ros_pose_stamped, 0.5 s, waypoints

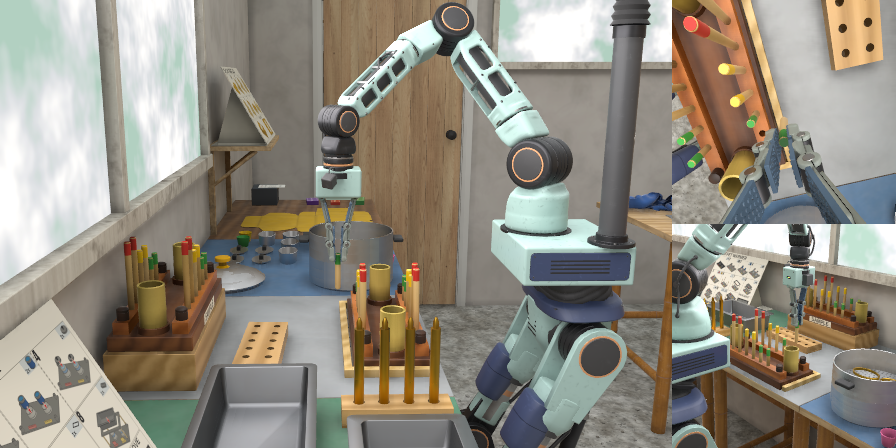R 462 15 171, 1 0 -100, 100 1 1, 10. Base. Camera 490 1442 541, -2 -98 -21, -100 2 0
pose: {position: {x: 0.4620, y: 0.0152, z: 0.1712}, orientation: {x: 0.703, y: 0.711, z: 0.002, w: 0.002}}
gripper: {position: 0.0105}
base: {forward: 0.0000, left: 0.0000, turn_left: 0.000}

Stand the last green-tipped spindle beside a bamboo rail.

pose: {position: {x: 0.4164, y: -0.0103, z: 0.1492}, orientation: {x: 0.703, y: 0.711, z: -0.001, w: -0.001}}
gripper: {position: 0.0000}
